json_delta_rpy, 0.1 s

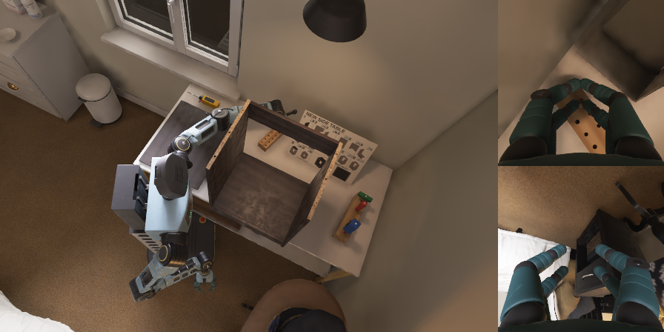R 181 -332 616, 0 -50 -87, 100 0 0, 40, tips 19 -28 131, 19 28 131, -19 28 131, -19 -28 131. L 637 532 829, 41 8 -91, 18 -98 0, 0, tips 19 5 131, 19 -7 131, -19 -10 131, -19 10 131. Base. Camera 259 -438 2448, 9 40 -91, 100 -3 8

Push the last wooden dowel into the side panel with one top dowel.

{"right": {"grip": 0.36}, "left": {"position": {"x": 0.2, "y": 0.0, "z": 5.0}}}
